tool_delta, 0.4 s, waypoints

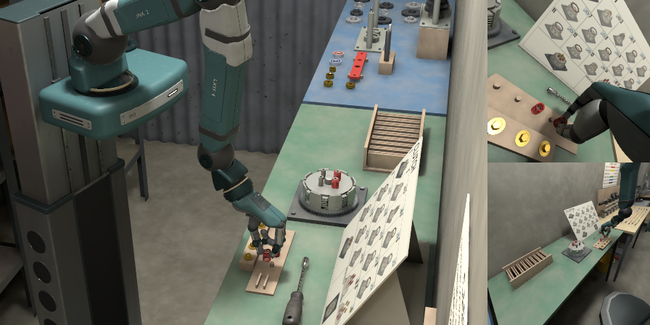R 29 989 1331, -4 100 -8, 90 0 -44, 4, tips 15 32 124, 16 60 125, 6 44 71. Base. Camera 1041, -1 50 86, 100 2 0

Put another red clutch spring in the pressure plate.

R564506464499500481496t500503499i500496499m500500496 B500500500
